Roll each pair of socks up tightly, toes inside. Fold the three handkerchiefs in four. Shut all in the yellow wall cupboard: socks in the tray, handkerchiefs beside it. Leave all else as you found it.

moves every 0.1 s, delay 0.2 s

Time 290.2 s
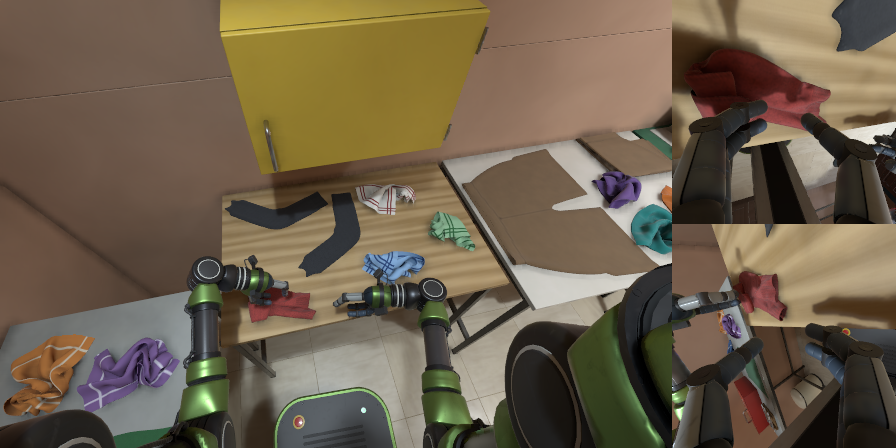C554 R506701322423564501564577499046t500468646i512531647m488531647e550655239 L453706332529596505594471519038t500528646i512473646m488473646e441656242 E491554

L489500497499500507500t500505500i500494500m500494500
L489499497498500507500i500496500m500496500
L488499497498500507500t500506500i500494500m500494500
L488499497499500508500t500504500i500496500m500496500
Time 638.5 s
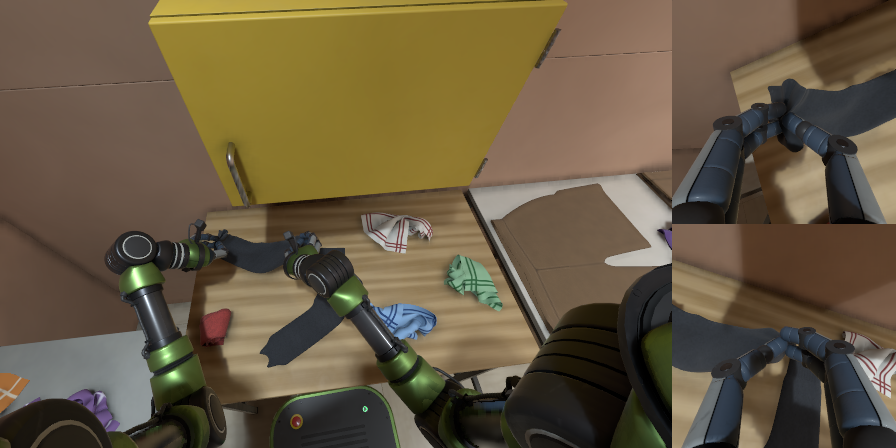C555 R480670356492553584590466529000t500495642i512505644m488508645e555658252 L420671354506572569592522469000t500507643i512494645m488493645e438657249 E491554

B487492511
B476484520
R503497496 B466477529
B457471537
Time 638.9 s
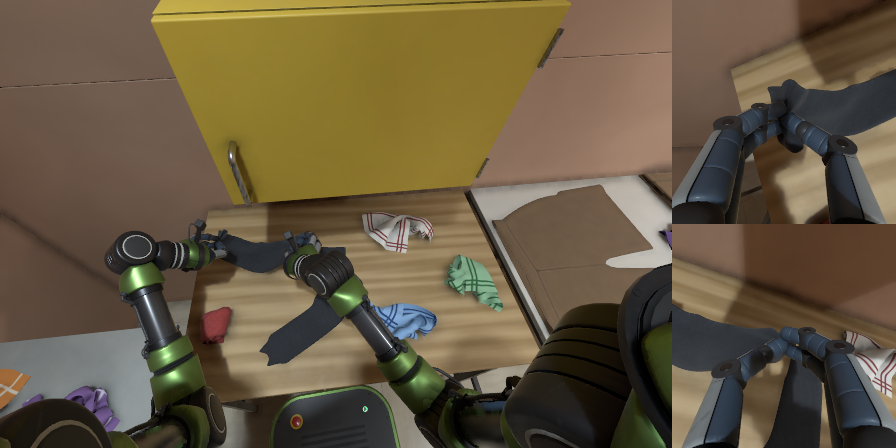C555 R480671355492553584589466530000t500495642i512505644m488508645e556658250 L420672353506572569593522469000t500507643i512494645m488493645e440657247 E491554

R503498498500500501500 B451467542
B447464546
B446463547
B447463547
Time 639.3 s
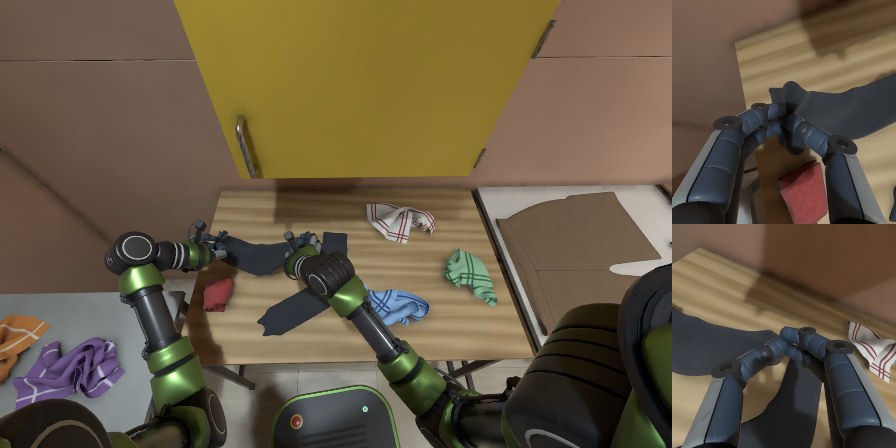C554 R479667354491553584589467531000t500495642i512505644m488508645e557656252 L419668352505572569593522470000t500507643i512494645m488493645e440654247 E491554

B450465544
L501499500 B455469539
B462475533
B472481525
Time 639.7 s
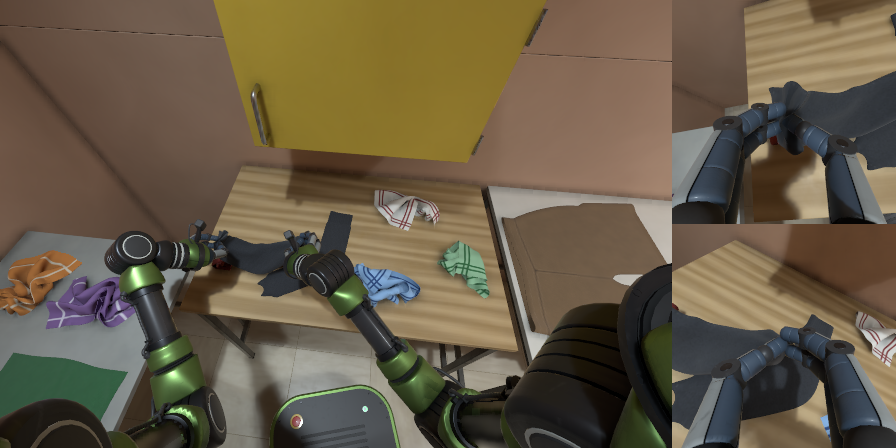C554 R477672356491553584590467530000t500495642i512505644m488508645e553660253 L417673354506572569593522470000t500506643i512494645m488493645e437659250 E491554

B482488516
hold
hold
R498501501
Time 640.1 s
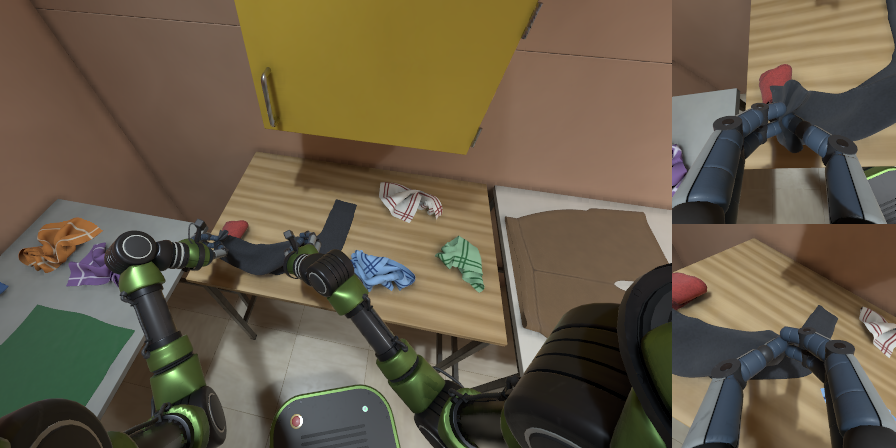C553 R480667364491553584590467530000t500495642i512505644m488508645e556655261 L420667361505572569593522470000t500506643i512494645m488493645e439654258 E491554

hold
hold
hold
hold
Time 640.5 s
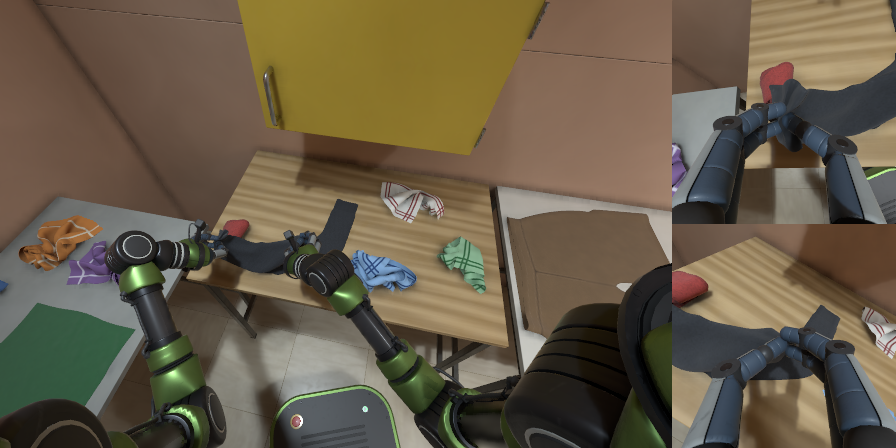C555 R482668354492553584590467529000t500495642i512505644m488508645e557656249 L422669352506572569592522469000t500506643i512494645m488493645e441655247 E491554

hold
hold
hold
hold
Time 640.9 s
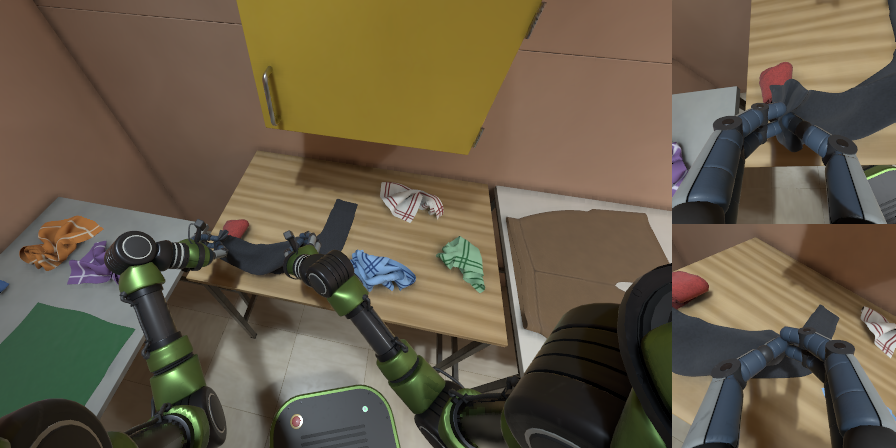C554 R480667363492553584590467530000t500495642i512505644m488508645e556655260 L420668361506572569593522469000t500506643i512494645m488493645e439654257 E491554

hold
hold
hold
hold
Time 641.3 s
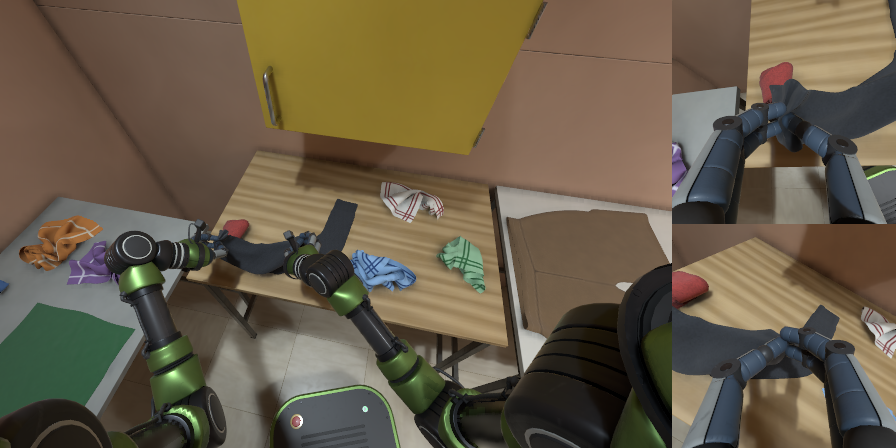C555 R475667355493553584590467529000t500495642i512505644m488508645e550655251 L416668354506572569592522468000t500506643i512494645m488493645e434653249 E491554

hold
hold
hold
hold
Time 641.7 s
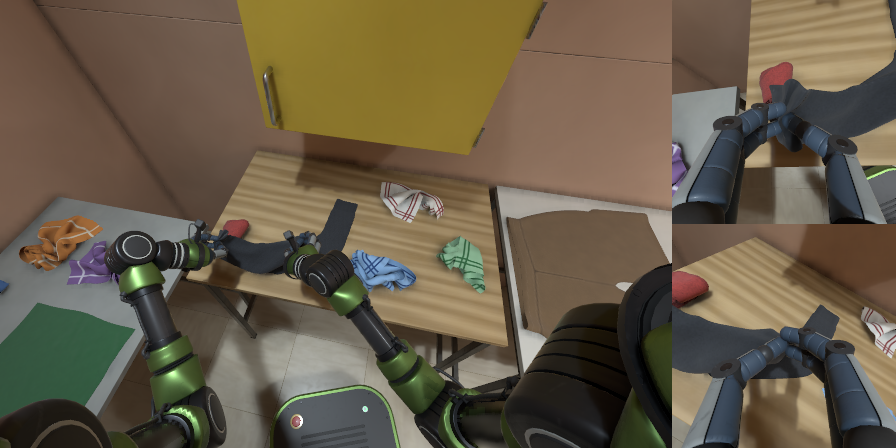C554 R480667363492553584590467530000t500495642i512505644m488508645e556655260 L420668361506572569593522469000t500506643i512494645m488493645e440654257 E491554

R507500503500499499500 L502497499500498500500
R512501506500497499500 L505496498499496500500
R516501509500496498500 L509496497499495500500
R516501510501495498500 L513497497499494499500
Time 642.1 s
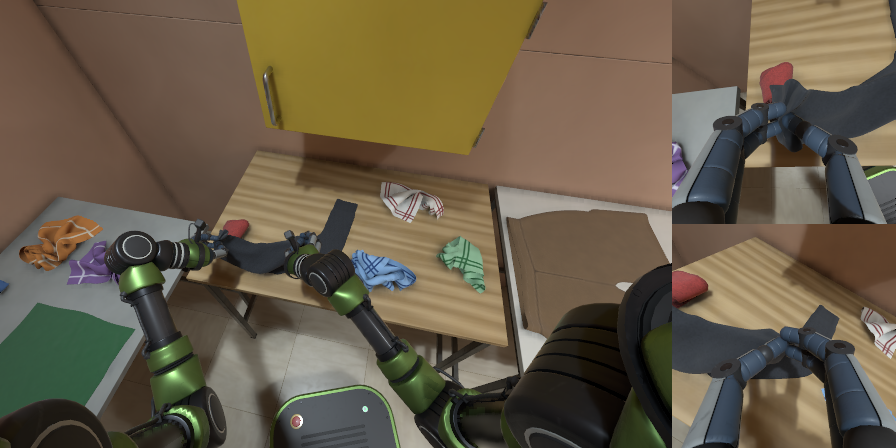C554 R481667364491553584589467530000t500495642i512505644m488508645e556655260 L420668361505572569593522470000t500506643i512494645m488493645e440654257 E491554

R516500512501495497500 L516499497499494499500
R516500513501495497500 L518499496499493499500
R517499514500494496500 L519499496499492500500
R517499515500494496500 L520499496499492500500
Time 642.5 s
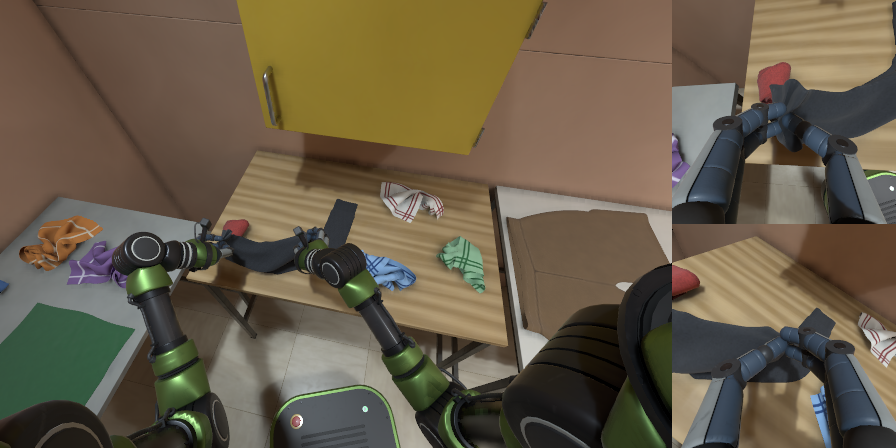C554 R486668368488553584587464535000t500495642i512505644m488508645e557655259 L424667361501573568595521476000t500506643i512494645m488493645e441654255 E491554

R517499515500494496500 L521499496499492499500
R517499515501494496500 L522499497499492499500
R518498516501493496500 L523500497498491499500
R518499516501493496500 L524499497498491499500
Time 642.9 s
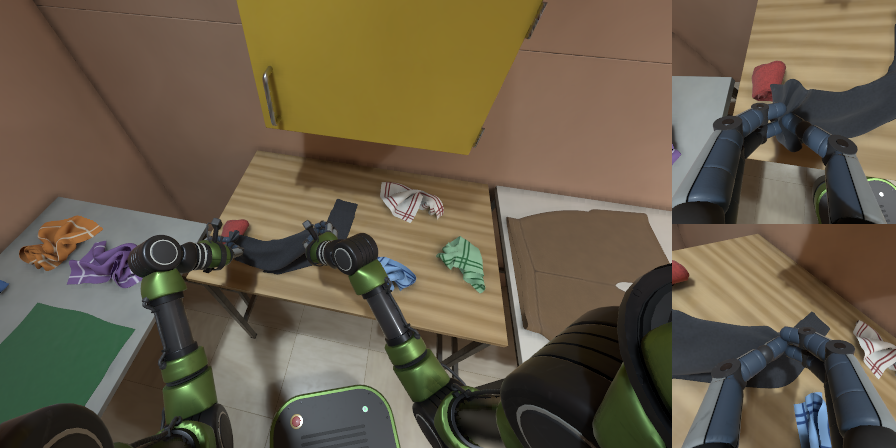C554 R491668373485553583582460541000t500495642i512505644m488508645e555655261 L431667360495574567597520485000t500506643i512494645m488493645e444655251 E491554

R519499517500493496500 L525499496498491499500
R518499517500493496500 L525499496499491499500
R518498517501493495500 L525499496499491499500
R518499517501493495500 L526499497499490499500i500506497
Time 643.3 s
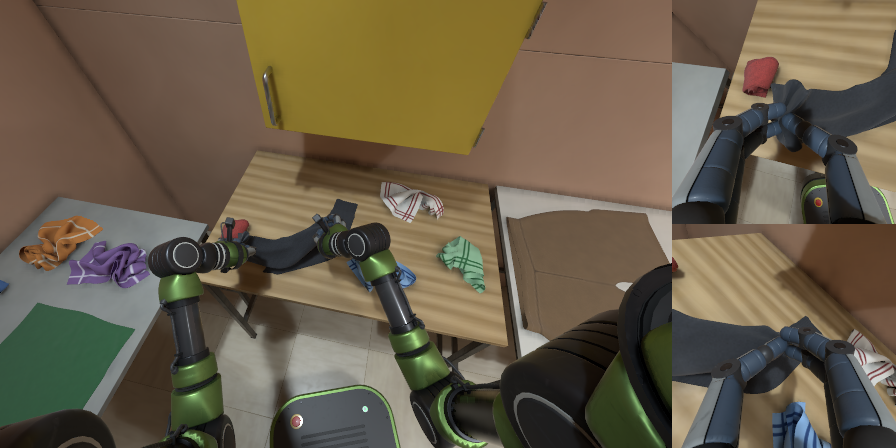C554 R497668378480554582577456547000t500495642i512505644m488507645e554655264 L438667359489576564598519495000t500506643i512494645m488493645e446655247 E491554

R518499517501492495500 L527499497498490499500
R518499517500492496500 L527499497498490499500
R517499517500493496500 L527499497498491499500
R516499516500493496500 L527499497499491499500
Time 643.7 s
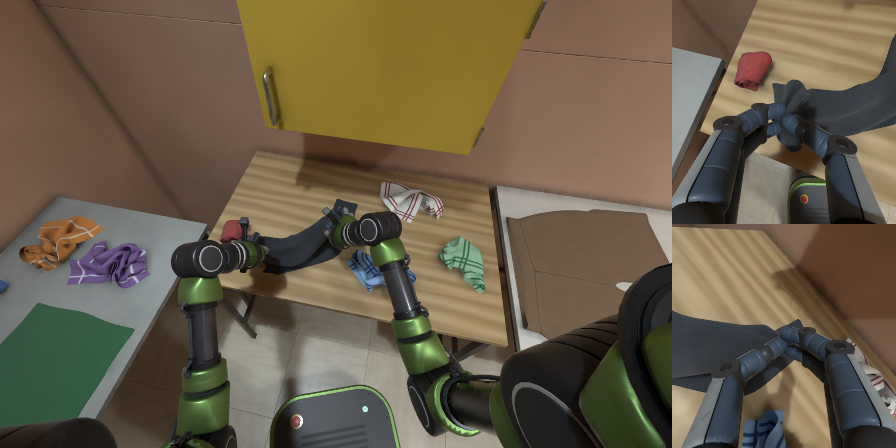C554 R503667384476554581570452553000t500495642i512505644m488507645e553655269 L447667358482577561598518505000t500506643i512494645m488493645e447655244 E491554

R516499516501493496500 L527499497499491499500
R516499515501493495500 L527499497499491499500
R515499515501493496500 L527499498498491499500
R514499514500493496500 L526499498498491499500
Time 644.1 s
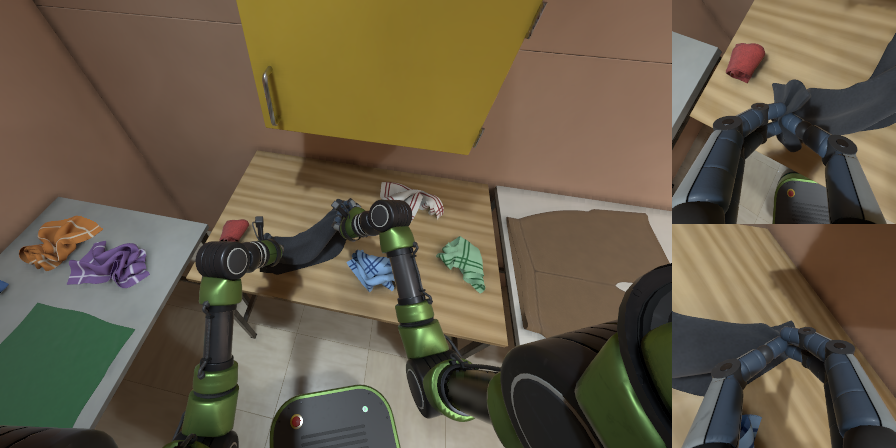C555 R503667382472555579564449558000t500495642i512505644m488507645e547653266 L450667350477579557597517515000t500506643i512494645m488493645e441655236 E491554

R514499514500494496500 L526499499498491500500
R513499513500494496500 L525499499499492500500
R512499512501494496500 L524499499499492499500m500507497
R511498512501494496500 L522500498499493499500
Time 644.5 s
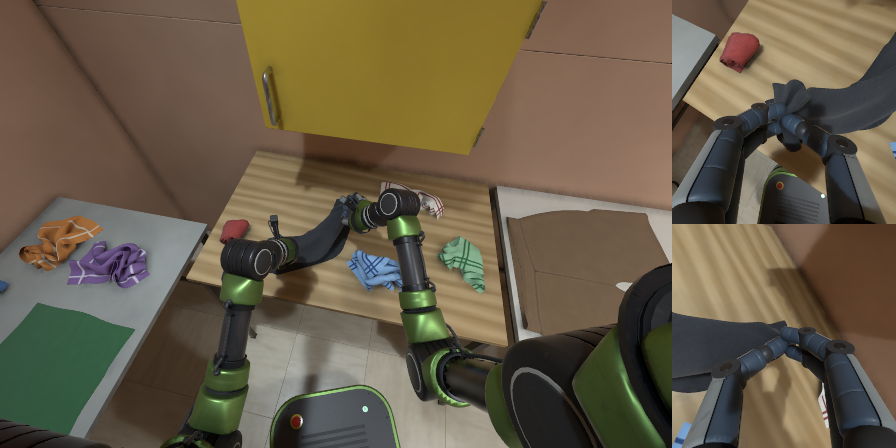C555 R508667387469556577557446562000t500495642i512505644m488507645e547652272 L459667349472580553595518524000t500506643i512494645m488493645e442655238 E491554

R511498511501494497500 L521499499499493499500
R510498511500495497500 L520499499499493499500
R509499509500495497500 L519499499499493499500
R508499508500496497500 L518499499499494500500
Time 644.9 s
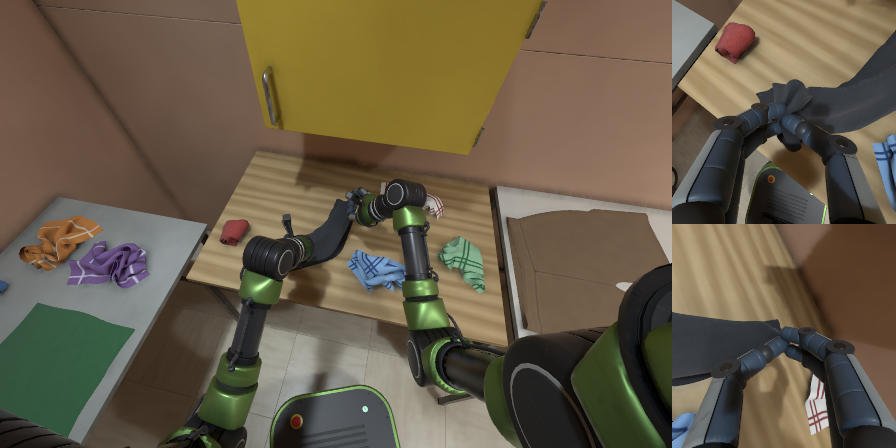C555 R512667391466556575550443565000t500495642i512505644m488507645e548651278 L466667349468581549593517532000t500506643i512494645m488493645e443654241 E491554

L512499499
R502499502
hold
hold
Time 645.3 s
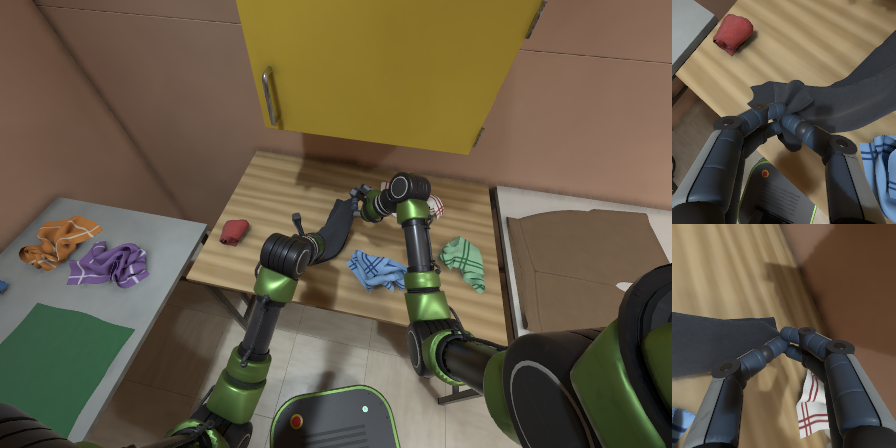C555 R514667393464557574545442568000t500495642i512505644m488507645e548649281 L471667349465582546591518538000t500506643i512494645m488493645e445654243 E491554

R500499499
L500500499
hold
hold
L500500499
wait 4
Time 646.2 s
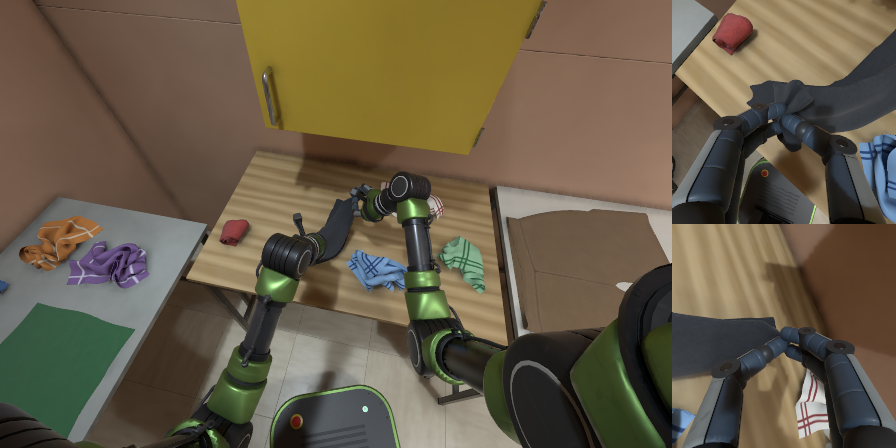C555 R514667393464558574545442567000t500495642i512505644m488507645e548649282 L472667349465582546591517538000t500506643i512494645m488493645e445654244 E491554

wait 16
R499503499 L499503499499500499500
R499506499 L499506499
R499509500 L499509500498500499500
R499509500 L499510500
R499509500 L499510500499500499500
R499509500 L498509500499500498500
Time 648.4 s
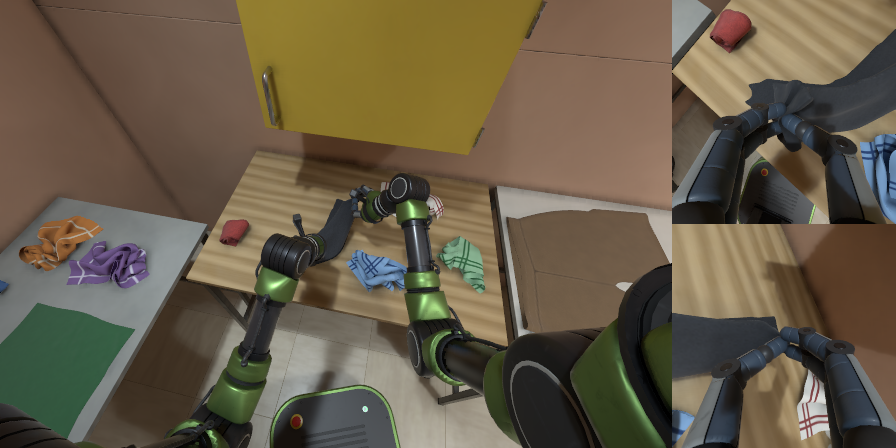C555 R514668394464557574545442567000t500495642i512505644m488507645e548649281 L471669349466583545591517538000t500506643i512494645m488493645e445654243 E491554

R497509501 L497509501498500498500
R495509503499499499500 L495509503497500497500
R494509504 L493509505496500497500
R493509506498500499500 L493509506496500497500
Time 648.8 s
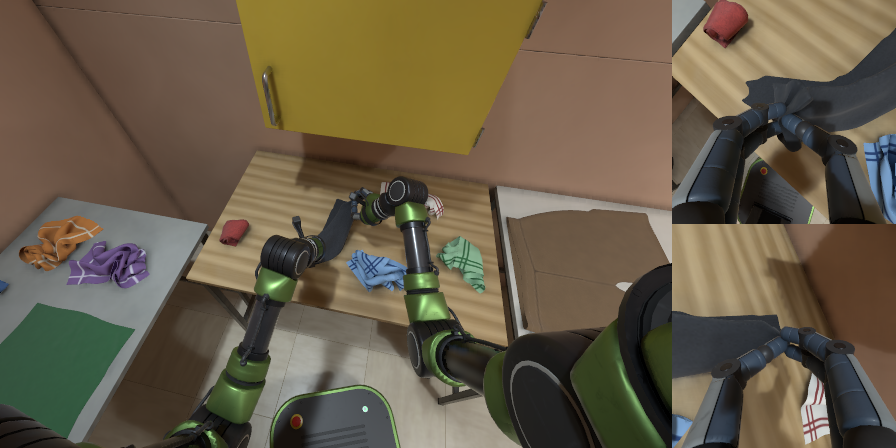C555 R514672394464557574545442567000t500495642i512505644m488507645e548649281 L471672349467584544591516537000t500506643i512494645m488493645e445654243 E491554

R493509505 L493509506496500497500
R493509505498500499500 L493509506496500497500
R493509505498500499500 L492509506496500497500
R493509506497500498500 L492510506496500497500
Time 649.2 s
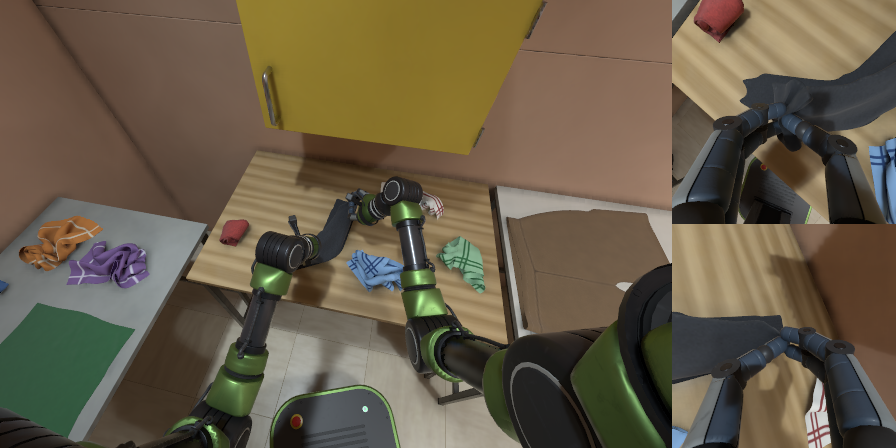C555 R511675396464559572544443569000t500495642i512505644m488507645e547649283 L469675351470587540592515537000t500506643i512494645m488493645e445654245 E491554

R492511506497500498500 L492511506496500497500
R492511506496500498500 L492511506496500497500
R492511506496500498500 L492511506496500497500
R493510506 L492511506497500497500
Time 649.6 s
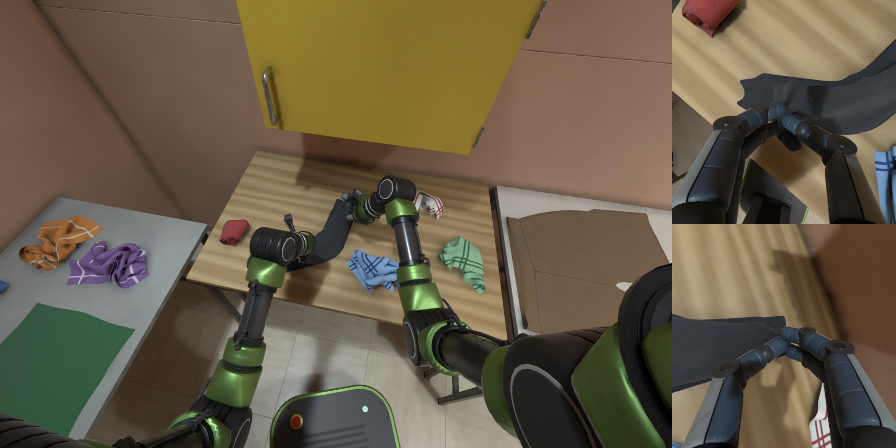C555 R509679398466562571543444570000t500495642i512505644m488507645e546647286 L466679353473590535592514536000t500506643i512494645m488493645e445654248 E491554

R495507504498500499500
L497504501499500499500
hold
hold
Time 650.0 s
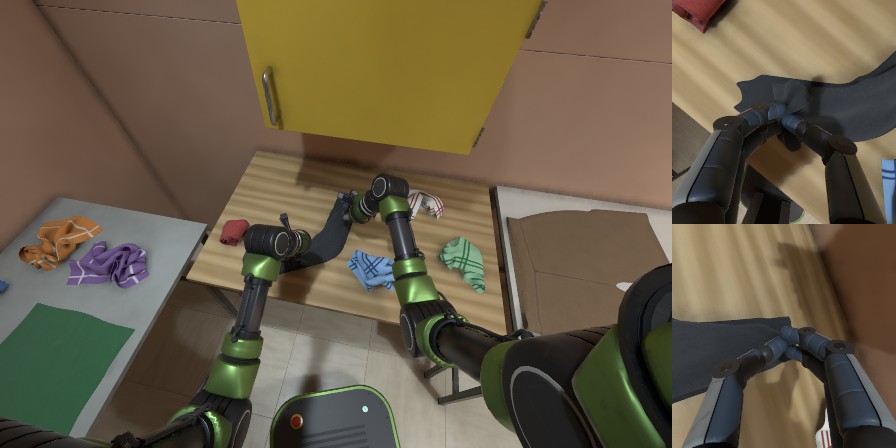C555 R507683400467565568543446572000t500495642i512505644m488507645e545646290 L464683355476592532593512535000t500506643i512494645m488493645e445653250 E491554

hold
hold
R499503500498500499500 L498503501498500498500
R497506502496500498500 L497506502496500497500
R496509504495500497500 L495509503495500496500
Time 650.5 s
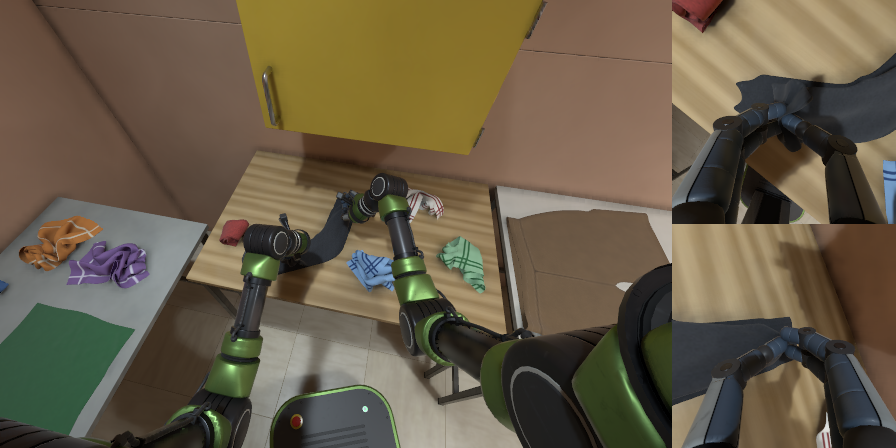C555 R507683400467565568542446573000t500495642i512505644m488507645e545646290 L464683356476592531593512535000t500506643i512494645m488493645e444653250 E491554

R495510504495500497500 L495511504495500496500
R496510504495500497500 L494511504495500496500
R496510503495500498500 L495511503494500495500
R496509504495500498500 L495510503494500495500
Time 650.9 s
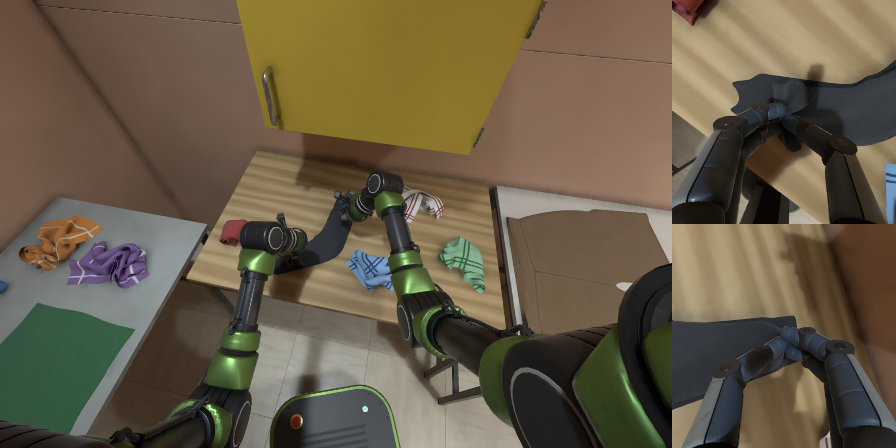C555 R505686402469570564541449576000t500495642i512505644m488507645e544644293 L463686357480594526593510535000t500506643i512494645m488493645e444653252 E491554

R497509503494500497500 L496509503494500494500
R497509502494500497500 L496509502495500494500
R497508502494500497500 L496509502495500494500
R497508501495500497500 L496508502495500494500
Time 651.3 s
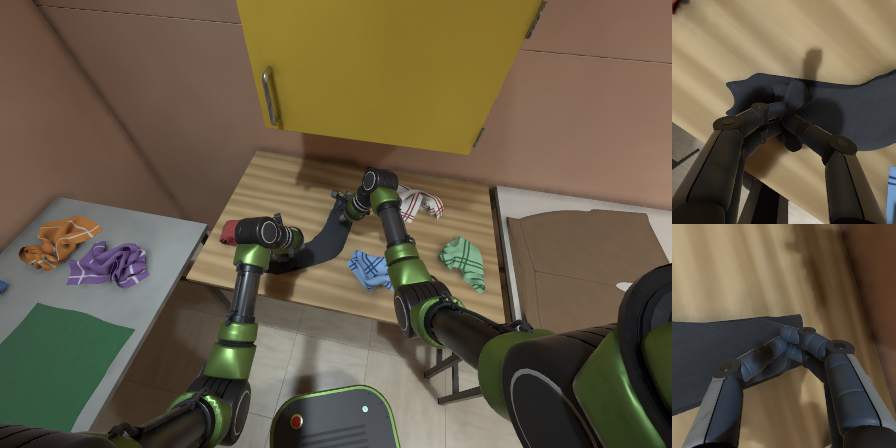C555 R504690403471575560539453579000t500495642i512505644m488507645e542641298 L461690358486597520594507534000t500506643i512494645m488493645e444652256 E491554

R497507502495500497500 L497508502495500494500
L498506501496500496500
L499503500
hold
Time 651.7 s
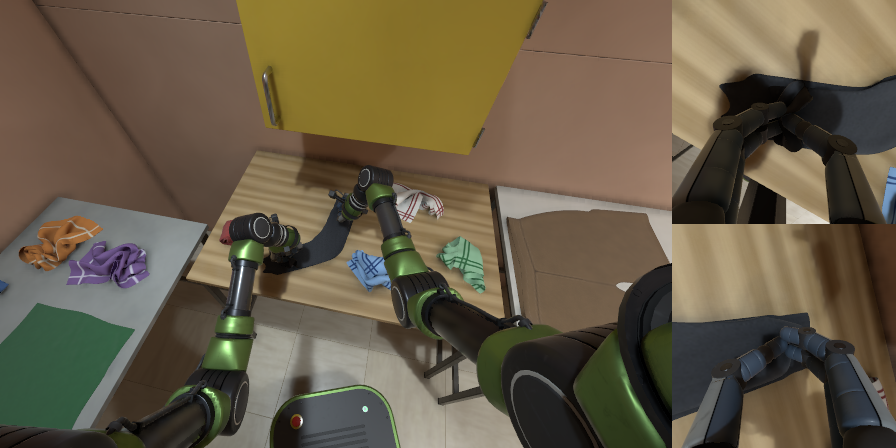C555 R504693404473579555538456582000t500495642i512505644m488507645e541639302 L460693359493599514594502534000t500506643i512494645m488493645e443651259 E491554

hold
R500499499
hold
hold
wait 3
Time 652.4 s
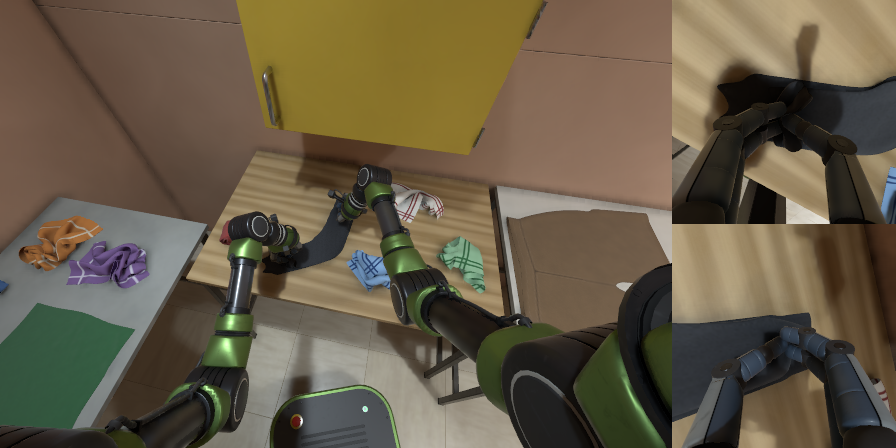C555 R503693404474580554538457582000t500495642i512505644m488507645e541638303 L460694359494599512594502534000t500506643i512494645m488493645e443651260 E491554

L500500500495500503500
R501500500 L500501500490499506500
L500501501486499508500
R501501501 L500501500485499508500
R501500501499500501500t500501500i500500501m500497499 L499500499t500496499i500504499m500504499
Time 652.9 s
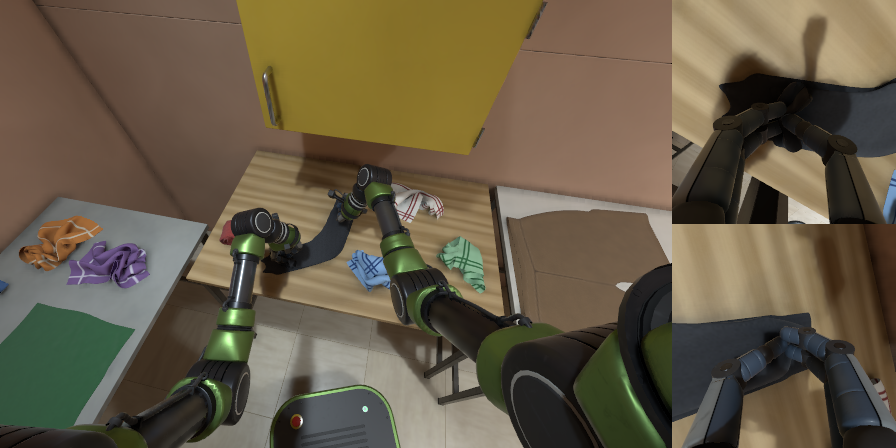C555 R503693404474580554538457582000t500495642i512505644m488507645e541638303 L460694359490599506594508534000t500506643i512494645m488493645e443650263 E491554

R501498502497499501500t500495502i500505502m500502501 L497500498495500501500t500503501i500497500m500498500
R502497502496499501500t500492503i500508502m500505501 L496500497499500498500t500508502i500493501m500494501
R501497503495499501500t500489503i500509502m500507502 L496500497500500497500t500509502i500492501m500493501
R501499502495499501500m500506501 L496500497501500497500t500509502i500492501m500492501
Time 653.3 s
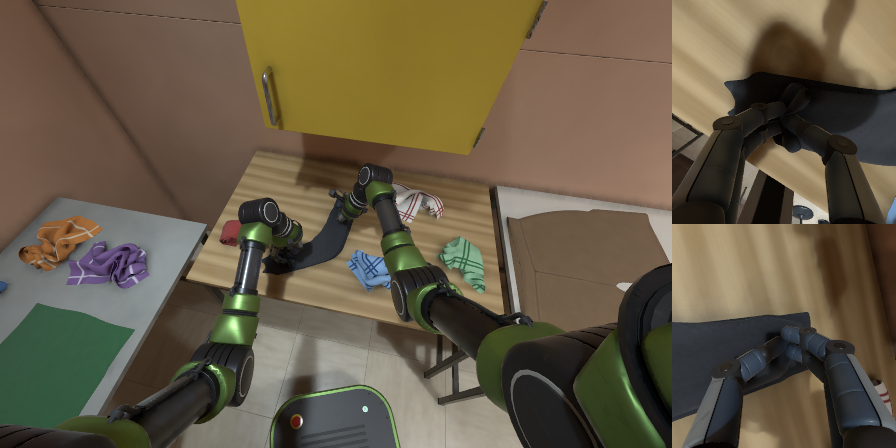C555 R504693404473581552538459583000t500493643i512507645m488508645e541637304 L459694358485599495593516533000t500508643i512493645m488492645e444648269 E491554

R501498503495499501500i500505501m500505501 L496500498501500497500m500494501
R502499503495499501500t500496500i500504500m500504500 L496500498501500496500t500505500i500495500m500495500
R502498503495499501500t500496500i500504500m500504500 L496499498501500496500t500504500i500496500m500496500
R502498503495499502500t500496500i500504500m500504500 L496499498501500497500t500505500i500496500m500495500
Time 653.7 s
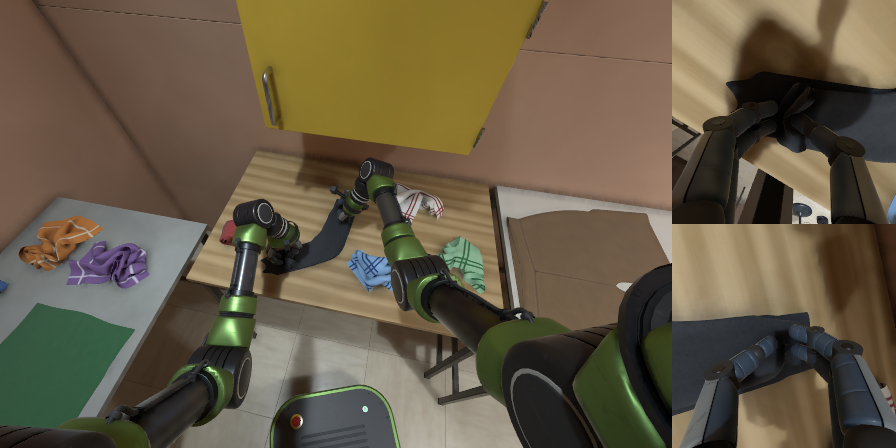C555 R504693406471583548537464586014t500484646i512515647m488515647e541634308 L458695358488599496594512533016t500517646i512484646m488484647e444648268 E491554

R502498502495499502500t500496500i500504500m500504500 L496499498502500497500t500505500i500496500
R502498503495499501500t500496500i500504500m500504500 L496500498502500497500t500504500i500495500m500495500
R501498502496499501500i500503500m500503500 L496500497501500497500t500504500m500496500
R502495498499500500500 L496500497501500497500t500504500i500495500m500495500
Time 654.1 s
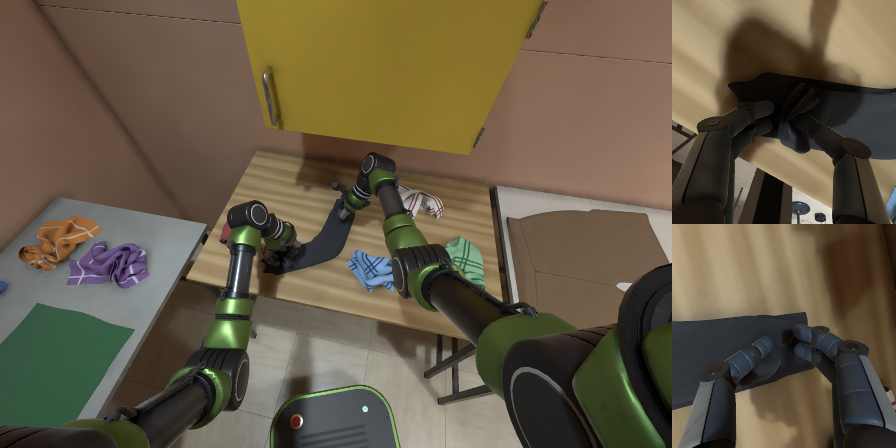C555 R505693407469585542537470588023t500479645i512519647m488519647e541630313 L457695358492600497594508533026t500522645i512480646m488479647e443648267 E491554

R503492491503500499500 L495499497501500497500i500497500m500497500
R504490486506501498500 L497495498
R504489484507501498500 L498491498
R504489484507502498500 L499488499
